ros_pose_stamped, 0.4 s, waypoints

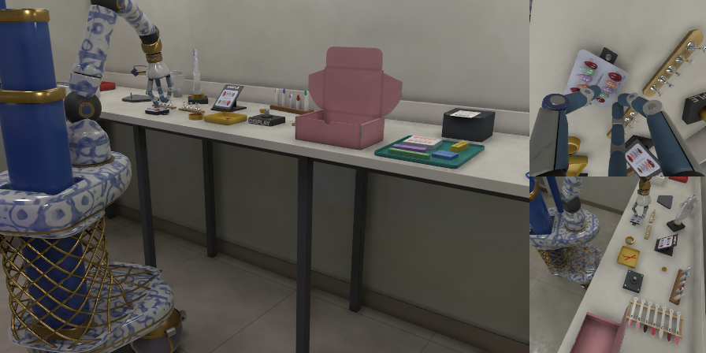R 507 -58 850, 16 -7 -98, 90 -39 18, 20, tips 0 -36 147, 8 4 147, -7 4 147. Base. Camera -1297 -922 1153, 92 24 -30, 24 -97 -1
pose: {position: {x: 0.5071, y: -0.0578, z: 0.8503}, orientation: {x: 0.834, y: 0.545, z: 0.049, w: 0.076}}
gripper: {position: 0.0196}
thumb: {thumb_x: 0.0000, thumb_y: -0.0362, thumb_z: 0.1471}
index: {index_x: 0.0075, index_y: 0.0043, index_z: 0.1470}
middle: {middle_x: -0.0074, middle_y: 0.0044, middle_z: 0.1471}
base: {forward: 0.0000, left: 0.0000, turn_left: 0.000}

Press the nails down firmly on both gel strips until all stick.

pose: {position: {x: 0.5068, y: -0.0579, z: 0.8448}, orientation: {x: 0.833, y: 0.545, z: 0.054, w: 0.085}}
gripper: {position: 0.0189}
thumb: {thumb_x: 0.0000, thumb_y: -0.0360, thumb_z: 0.1470}
index: {index_x: 0.0071, index_y: 0.0043, index_z: 0.1470}
middle: {middle_x: -0.0068, middle_y: 0.0042, middle_z: 0.1469}
